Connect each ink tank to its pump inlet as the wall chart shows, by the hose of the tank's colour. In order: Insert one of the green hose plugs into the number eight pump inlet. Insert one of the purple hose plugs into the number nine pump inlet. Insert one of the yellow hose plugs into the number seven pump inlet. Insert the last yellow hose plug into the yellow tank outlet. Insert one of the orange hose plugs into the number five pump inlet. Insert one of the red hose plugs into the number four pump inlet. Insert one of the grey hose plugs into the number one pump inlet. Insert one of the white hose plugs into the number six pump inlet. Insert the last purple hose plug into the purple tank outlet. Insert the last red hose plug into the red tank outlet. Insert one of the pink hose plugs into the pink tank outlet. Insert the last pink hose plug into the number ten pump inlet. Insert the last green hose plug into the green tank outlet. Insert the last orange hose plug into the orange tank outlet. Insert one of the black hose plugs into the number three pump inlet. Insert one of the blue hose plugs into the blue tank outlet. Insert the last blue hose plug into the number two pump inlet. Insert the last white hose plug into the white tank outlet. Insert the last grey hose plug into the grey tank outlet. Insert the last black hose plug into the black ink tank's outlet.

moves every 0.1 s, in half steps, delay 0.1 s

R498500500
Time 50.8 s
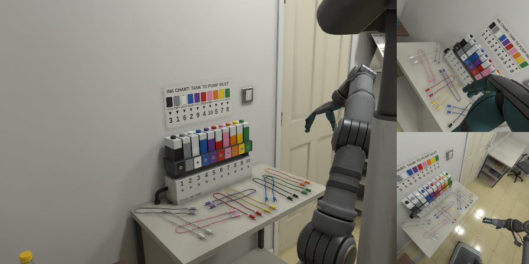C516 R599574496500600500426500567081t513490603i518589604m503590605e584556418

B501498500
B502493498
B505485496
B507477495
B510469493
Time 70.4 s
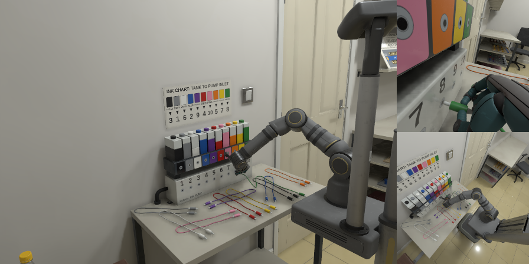C516 R541660609469580551585500553000t511532590i516550592m505538553e599579560

R500500506
R498500509
R496500507
R496500507
R496500507
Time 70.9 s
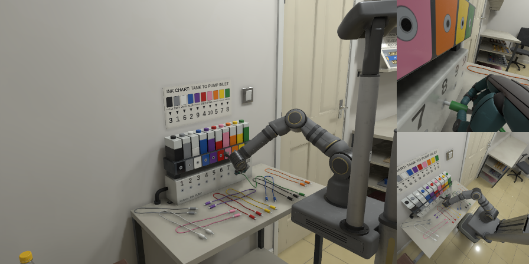C516 R541660610469580551585500553000t512532590i515551592m505538553e598579560

hold
hold
hold
R500498500
R505498495
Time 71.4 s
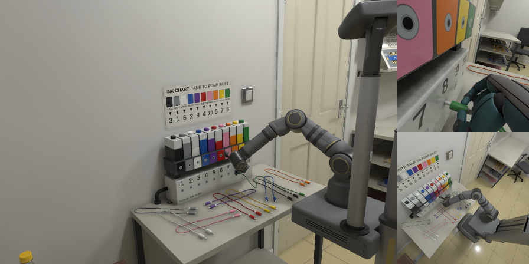C516 R541660610469580551585500553000t512532590i515551592m505538553e598580560

R507500494
hold
hold
hold
R498498500
R497498503
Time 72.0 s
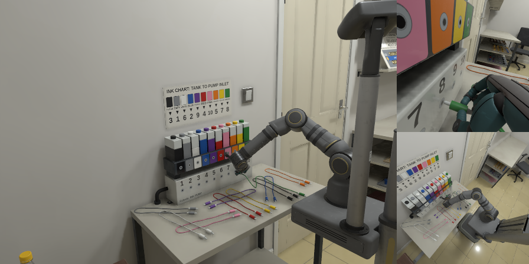C516 R542660609469580551585500553000t512532590i515551592m505538553e599579560

R495498505
R496498507
R496500507
R496498507
hold
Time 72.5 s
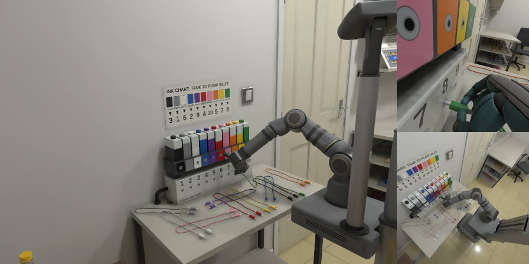C516 R541660609469580551585500553000t512532590i515551592m505538553e598580560

R496498507
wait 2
R502500500
R507500494
R506500492
hold
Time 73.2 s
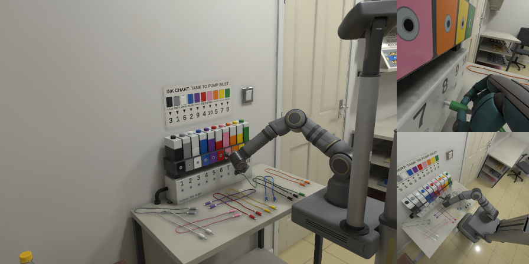C516 R541660609468580551585500553000t512532590i515551592m505538553e598579560

hold
hold
R499498504
R498498507
R498500509
R498500509t507521485
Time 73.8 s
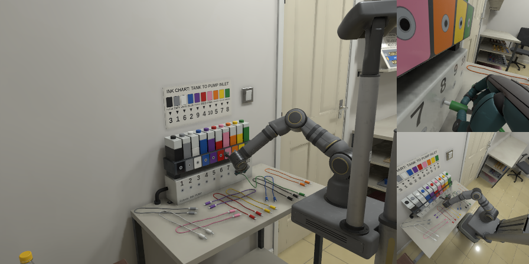C516 R541660609469580551585500553000t512532590i515551592m505538553e598579560

R498500507
R496498507
hold
R496498509
hold
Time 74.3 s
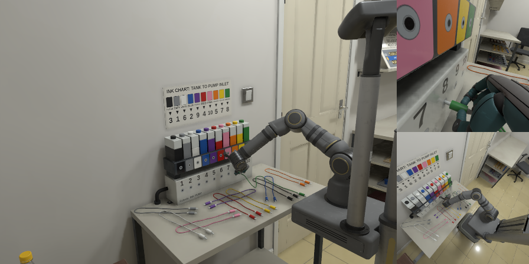C516 R541660609469580551585500553000t512532590i515551592m505538553e598580560

hold
R502500500
R507500494
R508500492
hold
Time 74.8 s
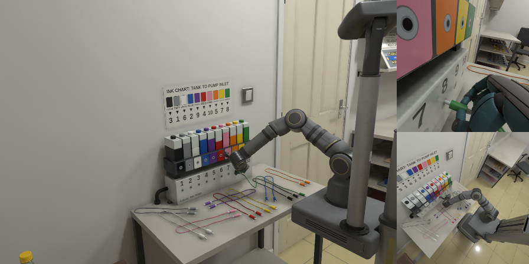C516 R541660609468580551585500553000t514532590i515551592m505538553e598579560

hold
hold
R497502503
R495504505
R493504506
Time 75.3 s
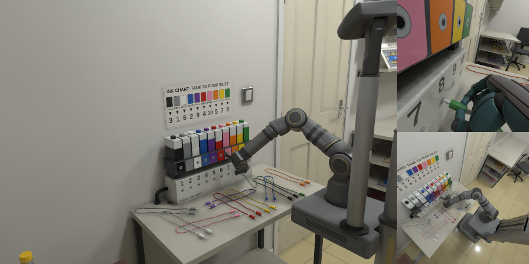C516 R542660608469580551585500553000t514531590i515551592m505538553e598579560

R496500507
R496498507
R496496507
R496498507
hold
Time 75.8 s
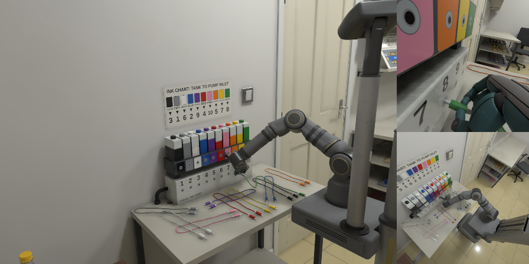C516 R541660609469580550585499553000t514531590i515551592m505538553e598580560

hold
hold
R501498498
R506498492e509496504
R506498492
